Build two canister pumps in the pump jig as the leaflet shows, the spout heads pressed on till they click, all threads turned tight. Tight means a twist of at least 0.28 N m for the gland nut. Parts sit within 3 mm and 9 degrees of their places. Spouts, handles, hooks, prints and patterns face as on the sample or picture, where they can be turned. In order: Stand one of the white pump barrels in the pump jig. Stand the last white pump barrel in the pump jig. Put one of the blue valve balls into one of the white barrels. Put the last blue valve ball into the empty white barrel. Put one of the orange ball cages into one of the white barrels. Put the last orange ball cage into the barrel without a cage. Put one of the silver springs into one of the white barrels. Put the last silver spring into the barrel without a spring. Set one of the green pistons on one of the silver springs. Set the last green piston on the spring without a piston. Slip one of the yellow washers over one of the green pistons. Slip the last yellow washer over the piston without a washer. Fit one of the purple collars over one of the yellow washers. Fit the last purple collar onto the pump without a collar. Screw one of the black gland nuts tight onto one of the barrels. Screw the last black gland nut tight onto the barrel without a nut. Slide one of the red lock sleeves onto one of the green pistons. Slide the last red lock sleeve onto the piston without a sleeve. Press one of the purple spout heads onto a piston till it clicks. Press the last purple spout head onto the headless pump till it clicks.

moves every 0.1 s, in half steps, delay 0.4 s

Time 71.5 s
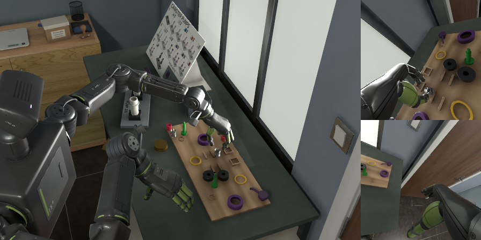C541 R490728431501600500599499485096t515488623i521606624m504606625r487607622l472604602e455696360 L537781538500600500403500524032t515477625i524430626m506430625r490460566l479461560e442725570

L497520499t500493499i500506499m500505500
L497508499
Lt500494500i500506500m500505500
Lt500496500i500504500m500505500
L499498498t500497500i500504500m500505500
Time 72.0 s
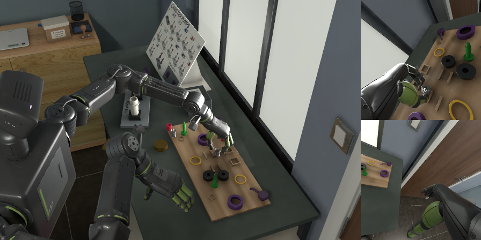C541 R490728431501600500599499485096t515488623i521606624m504606625r487607622l472604602e455696360 L537787538500600500403500524032t515477625i524430626m506430625r490460566l479461560e442726569

Lt500501500i499501500m500505500
Lt500496499i499501500m500501499
Lt501491498i499502499m500501499r500500497l500500498
L496494498t501492498m500500499
L493476500500494500500t501494499i500503499m500502499r500500497l500500497
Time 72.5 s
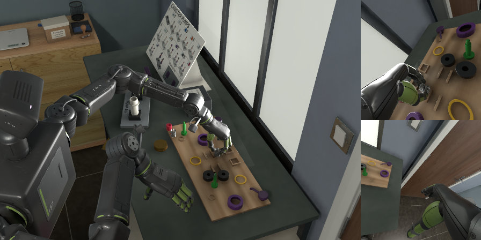C541 R490728431501600500599499485096t515488623i521606624m504606625r487607622l472604602e455696360 L537788538500600500403500524018t515470625i524437625m506437626r490460566l479461560e443726569

L487456506501488497500r500500497
L469442519502478499500l501499498
L451434530503468501500r500499498l501499498
L438438540504464500500i499504499m499503499r500499498l500499498
L431448545504464500500t501494498
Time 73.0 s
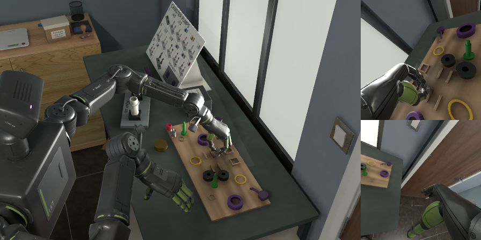C541 R490728431501600500599499485096t515488623i521606624m504606625r487607622l472604602e455696360 L536786538500600500402500522017t515469624i524437625m507437625r490460563l479461557e442725569

L428456547503464501500t501493498m500504499r500499498l500499498
L428462547503464501500
L427464549503464501500i499505499r500499498
L425466551503464501500l500500499
L423468550504464502500
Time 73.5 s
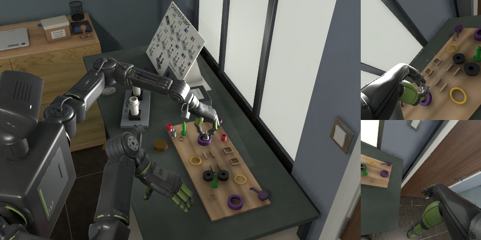C541 R490728431501600500599499485096t515488623i521606624m504606625r487607622l472604602e455696360 L523771547501600503400501494017t515469624i524438625m506438625r490459560l479460554e428720576

L424472549502466503500
L424474552502464503500e438500505
L424476552502464503500
L422478553504464502500
L422480553504464502500
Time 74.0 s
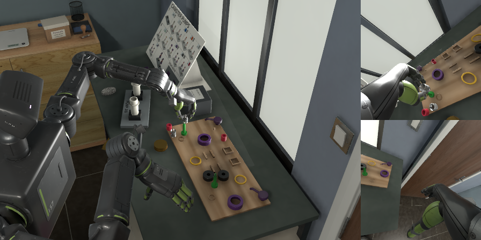C541 R490728431501600500599499485096t515488623i521606624m504606625r487607622l472604602e455696360 L503762561499600505408501460017t515469624i524438625m507438625r490458557l478459552e410717579

L422482553502464503500
L421486551502464503500e443498491
L420488554502464503500e442504489
L422492553502466503500
L422502553502464503500
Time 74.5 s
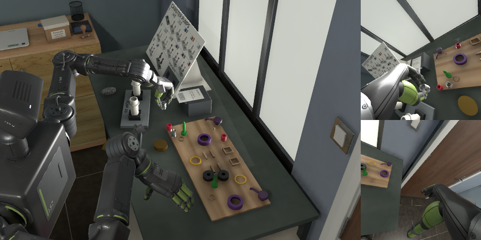C541 R490728431501600500599499485096t515488623i521606624m504606625r487607622l472604602e455696360 L481757576495600506427501432017t515469624i524438625m507438625r490458557l478459552e392716579

L429510548502466503500
L448520534501474502500
L469526519501482502500
L487518506
hold
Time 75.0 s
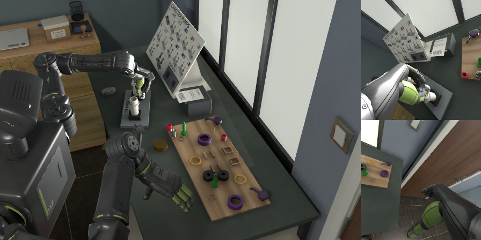C541 R490728431501600500599499485096t515488623i521606624m504606625r487607622l472604602e455696360 L462755589491599505451500413017t515469624i524438625m507438625r490458557l478459552e376716575

L501498497
hold
hold
hold
L501502497
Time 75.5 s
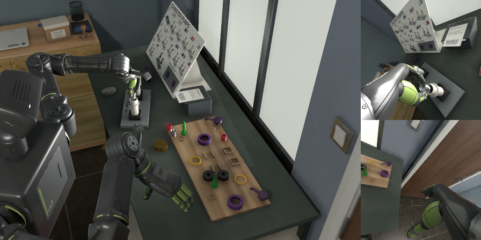C541 R490728431501600500599499485096t515488623i521606624m504606625r487607622l472604602e455696360 L452760595489599504467500405017t515469624i524438625m507438625r490458557l478459552e372715573

L501508497498498501500
L502508496
L501506497499500498500
L497508499496500490500
L493510500492500484500
L493504500494500487500
hold
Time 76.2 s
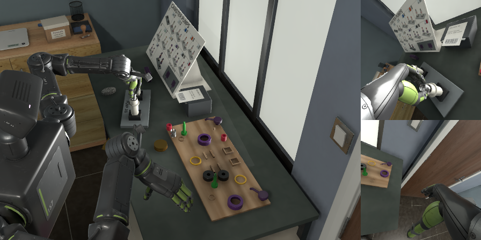C541 R490728431501600500599499485096t515488623i521606624m504606625r487607622l472604602e455696360 L452762595488599503468499405017t515469624i524438625m507438625r490458557l478459552e373715573

hold
hold
L499504498498500497500e492514498
L497510499497500495500t500495499i500503499m500502499e488514496
L496506500500500496500t500498500i500501500m500501500
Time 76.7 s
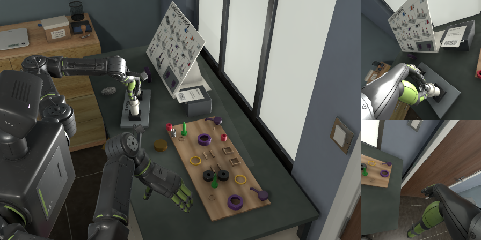C541 R490728431501600500599499485096t515488623i521606624m504606625r487607622l472604602e455696360 L452764595497600499468498405017t515469624i524438625m507438625r490458557l478459552e368716571

Lt500501500i500499500m500499500
Lt500503500i500497500m500497500
Lt500505500i500495500m500495500
Lt500505500i500494500m500494500r500501504l501502502
Lt500503500l501502503
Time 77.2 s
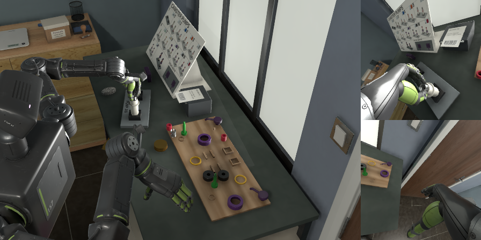C541 R490728431501600500599499485096t515488623i521606624m504606625r487607622l472604602e455696360 L452766595500600498468498405017t515470624i524438625m507438625r490458557l478459552e366718571

Li500498500l500501506
L501494497t500501500i500499500m500499500r500500502
L510478489500502500500r500500502l500500503
L524466478500506500500l500500502
L553476460500508500500r500500502
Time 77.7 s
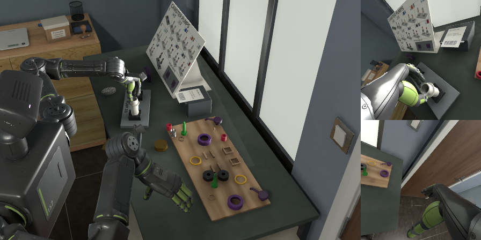C541 R490728431501600500599499485096t515488623i521606624m504606625r487607622l472604602e455696360 L452766595500600498468498405029t515475625i524431626m507431625r490459560l479461554e366718570

L576498444500508500500r500500502
L586516438502510499500l501500500
L583528437502510499500r500500502
L580536439502508499500r500501501e593506518
L577542441502510499500e593508511
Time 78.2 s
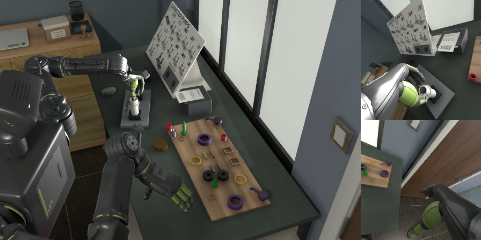C541 R490728431501600500599499485096t515488623i521606624m504606625r487607622l472604602e456696360 L458761591500600498464498407031t514476625i524430626m507430625r490459563l478461559e372717573

L574546445502510499500e590506506
L567550449502510499500e586506499
L549546461
L528536476499504498500
L512518488
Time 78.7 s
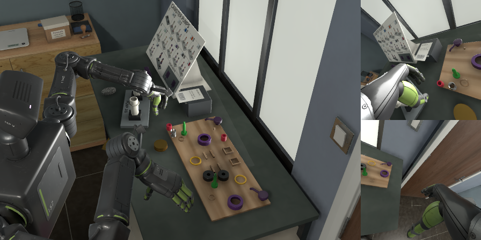C541 R490728431501600500599499485096t515488623i521606624m504606625r487607622l472604602e455696360 L481770575500600500456499410031t514476625i524430626m507430625r490460566l479461559e398718579

L500504496
hold
hold
L497518499502502499500
L497538499
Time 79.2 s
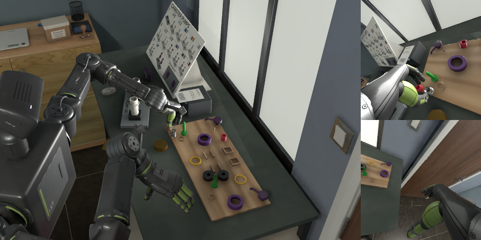C541 R490728431501600500599499485096t515488623i521606624m504606625r487607622l472604602e455696360 L494781567500600500451500413031t514476625i524430626m507430625r490460566l479461559e413719579

L497534499
L497520499t501494500i500506500m500505500
L497508499
Li500506500m500506500
L499498498t500495500i500506500m500506500
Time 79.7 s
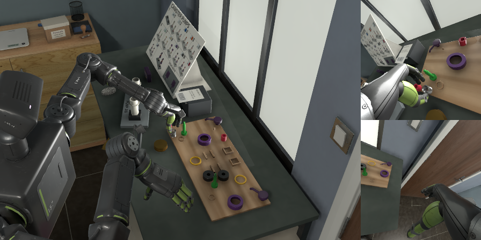C541 R490728431501600500599499485096t515488623i521606624m504606625r487607622l472604602e455696360 L493784567501600500451500413031t514476625i524430626m507430625r490460566l479461559e414719579

Lt500496500i500506500m500506500
Lt500501500i500507500m500501500
Lt500495499i499502499m499502499
Lt501490497i499502498m499503498r500500497l500500498
L496494498t501491498i499501499
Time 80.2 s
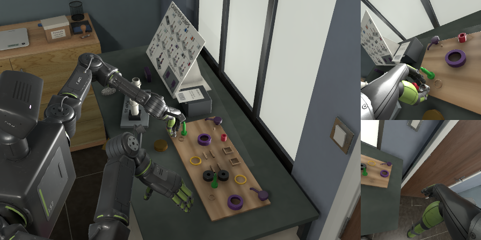C541 R490728431501600500599499485096t515488623i521606624m504606625r487607622l472604602e455696360 L493789567501600500451500413019t515470625i524437626m507437626r490460566l479461559e414719579

L496476500500498500500t501494498m500502499r500500497l500500497
L493454507i499503499r500500497
L481436526501496502500l500500498
L467426546502494503500r499499498l500499498
L458430561503494505500t500494499e442496505
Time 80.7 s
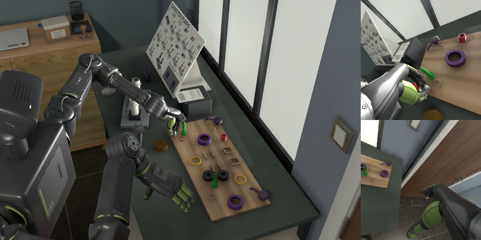C541 R490728431501600500599499485096t515488623i521606624m504606625r487607622l472604602e455696360 L493789567501600500451500413016t515469624i524439626m506438625r491460563l479461558e414719579

L454436570502494503500m500503499r500499499e436502502
L452446574500494504500r500499499l500500499
L449452578501494506500t500493498
L447458582503494505500i500504499r500499499l500499499
L445462583504492502500t501492498r500499499
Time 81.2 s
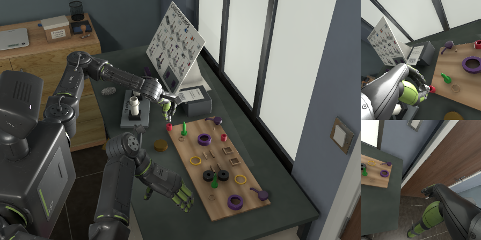C541 R490728431501600500599499485096t515488623i521606624m504606625r487607622l472604602e455696360 L487772576498600502454501411017t515470624i524439626m506438625r490459560l478460555e404718580

L444466581502492503500m500504498r500499498l501499499
L445470583502494503500i499504499e463502492
L445476586502494503500e467502492
L444482584502494503500e472504493
L445492583502494503500
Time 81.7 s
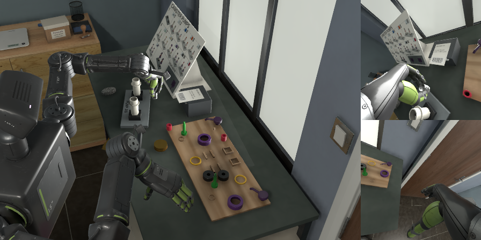C541 R490728431501600500599499485096t515488623i521606624m504606625r487607622l472604602e455696360 L473760598494600503460500408016t515469624i524439626m506438626r490458559l478459553e388717578

L449504578502494503500
L462520554502496503500
L481528526504498502500
L494518509503498501500
hold
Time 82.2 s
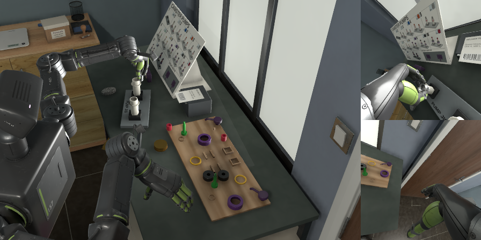C541 R490728431501600500599499485096t515488623i521606624m504606625r487607622l472604602e455696359 L457755622491600503465500406016t515469624i524439626m506438625r490457557l479459553e380717576

hold
hold
hold
L499498498
L500500500499500498500
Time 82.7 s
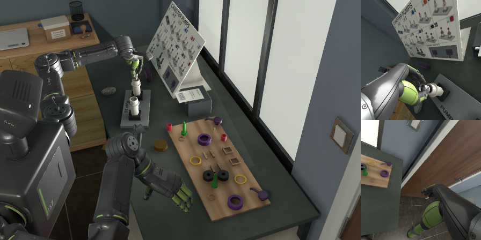C541 R490728431501600500599499485096t515488623i521606624m504606625r487607622l472604602e455696359 L452760630489599504468500405016t515469624i524439626m506438625r490457557l479459553e378717575

L501502502494500499500
L500504500494500499500
L502504499496500498500
L499506498497500495500
L494510499494500487500t500493498m500503499
L493508500495500484500
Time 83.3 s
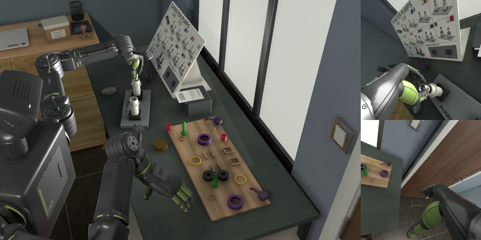C541 R490728431501600500599499485096t515488623i521606624m504606625r487607622l472604602e455696359 L452761630489599502468499405016t515469624i524439626m506438625r490457557l479459553e378718576

hold
hold
hold
hold
hold
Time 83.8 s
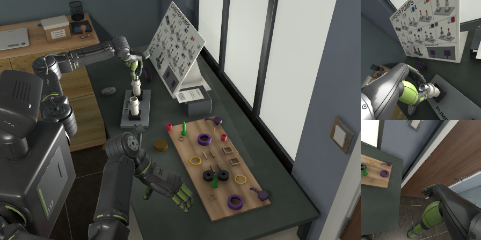C541 R490728431501600500599499485096t515488623i521606624m504606625r487607622l472604602e455696359 L452764631498600498467497405016t515470624i524439626m506438625r490457557l479459553e376719575

L497502499498500497500
L497508499499500494500t500494499i499503499m500502499
Lt500498500i500501500m500501500
Lt500501500i500499500m500499500
L499498498t500503500i500497500m500497500
Lt500505500i500495500m500495500
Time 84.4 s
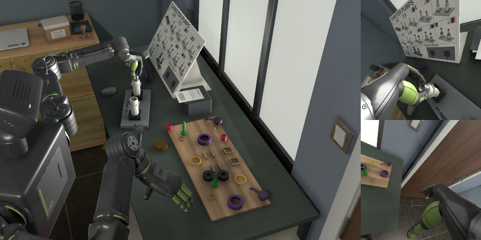C541 R490728431501600500599499485096t515488623i521606624m504606625r487607622l472604602e455696359 L452764631499600497467497406016t515470624i524439626m506438625r490457557l479459553e375720574

Lt500506500i500492500m500494500r500502503l500502502
Lt500503500i500495500r500502504l500501504
Lr500501503
L500494496r500500502l500500503
L510484482r500500502
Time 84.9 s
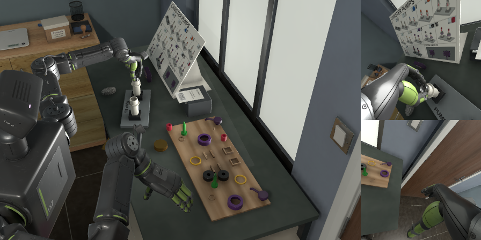C541 R490728431501600500599499485096t515488623i521606624m504606625r487607622l472604602e455696359 L452765631501600497467498406023t515473624i524436626m506435625r490457557l479459553e374720574

L526474465t500495500i500504500m500505500r500501505l500501503
L546478441t501494499i500503499m500502499r500500503
L562490422t500496500i500504500m500504500r500500503
L570498412t500497499i500503499m500502499r500500501e544500515
L570502412503500501500t500502500i500499500m500499500e553502514
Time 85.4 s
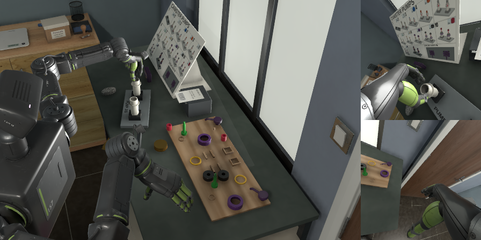C541 R490728431501600500599499485096t515488623i521606624m504606625r487607622l472604602e455696359 L453764630501600497467498405030t515476624i524431626m506431625r490459562l478460557e375720574

L570504415t500496499i500502499m500501499r500500499l501500499e559502516
L567508414t500502501i500499501m500499501r499500500l501500500
L567510414t500497500i500501500m500502500r500500499
L569512413500500500500t501495499i499502500m500503500r500500497l500500498
L567514414502500499500t500501500i499500500m500501500r500500501l500500501
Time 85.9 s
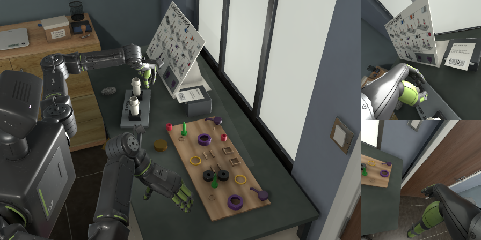C541 R490728431501600500599499485096t515488623i521606624m504606625r487607622l472604602e455696360 L470762610501600498467499405020t515471624i524436625m506435625r490460566l478461559e384719577

L565518415i500499500r500500501l500500501
L564520416
L561522423502500499500
L546526441
L529524459
